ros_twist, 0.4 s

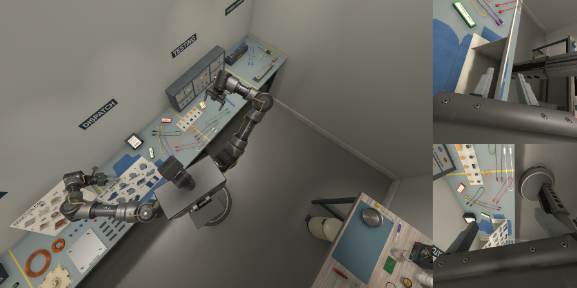R 431 -393 564, 7 31 -95, -90 -39 -19, 110. L 465 452 283, -19 -72 -67, -84 -23 49, 44. Base. Camera -128 -68 1512, 30 -18 -94, -56 -83 -2

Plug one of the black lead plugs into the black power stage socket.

right_twist: {linear: {x: 0.002, y: 0.003, z: -0.005}, angular: {x: -0.01, y: 0.02, z: -0.07}}
right_gripper: {position: 0.070}
left_twist: {linear: {x: -0.005, y: -0.008, z: 0.018}, angular: {x: 0.01, y: -0.04, z: -0.02}}
left_gripper: {position: 0.044}
cmd_vel: {linear: {x: 0.000, y: 0.000}, angular: {z: 0.000}}
